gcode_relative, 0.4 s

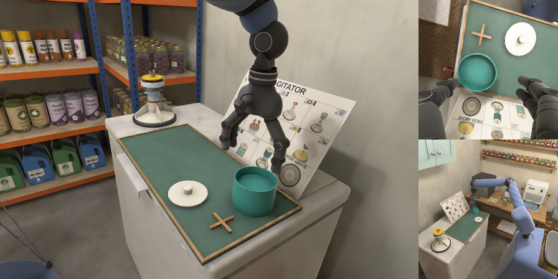R 835 -522 145, -1 2 -100, -23 97 2, 123, tips 0 -74 177, 15 72 178, -15 72 178. Base. Camera 462 -924 453, 47 76 -46, 86 -51 4

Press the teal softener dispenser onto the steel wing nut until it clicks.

G91 G1 X1.1 Y-32.0 Z-16.8 A0.0 B0.0 C0.0 S124.0
